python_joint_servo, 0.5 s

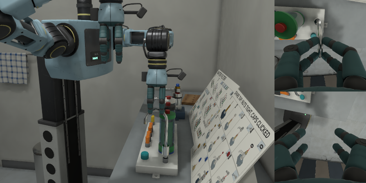R joints 134 75 -101 119 116 -111 112, 352 -305 399, 0 0 -100, 45 -89 0, 56, tips 19 -36 131, 19 36 131, -19 36 131, -19 -36 131. L joints 90 -12 -89 67 -91 85 6, 429 -162 217, 3 -9 -100, 30 -95 10, 4, tips 19 11 130, 19 -9 131, -19 -10 130, -19 10 130. Torso joints 785. Base. Camera 675 -868 464, -39 89 -24, 91 41 0
right.servo_j([2.336, 1.306, -1.759, 2.082, 2.026, -1.946, 1.947])
right.gripper.move(0.056)
right.move_thumb(0.019, -0.036, 0.131)
right.move_index(0.019, 0.036, 0.131)
right.move_middle(-0.019, 0.036, 0.131)
right.move_ring(-0.019, -0.036, 0.131)
left.servo_j([1.571, -0.201, -1.557, 1.173, -1.588, 1.483, 0.105])
left.gripper.move(0.004)
left.move_thumb(0.019, 0.011, 0.130)
left.move_index(0.019, -0.009, 0.131)
left.move_middle(-0.019, -0.010, 0.130)
left.move_ring(-0.019, 0.010, 0.130)
torso.move(0.785)
base.move(0.000, 0.000, 0.000)

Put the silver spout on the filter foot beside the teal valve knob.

right.gripper.move(0.057)
right.move_index(0.019, 0.037, 0.131)
right.move_ring(-0.019, -0.037, 0.131)
left.servo_j([1.554, -0.198, -1.572, 1.175, -1.600, 1.465, 0.105])
left.gripper.move(0.000)
left.move_thumb(0.019, 0.001, 0.126)
left.move_index(0.019, 0.007, 0.124)
left.move_middle(-0.019, 0.005, 0.122)
left.move_ring(-0.019, -0.006, 0.122)
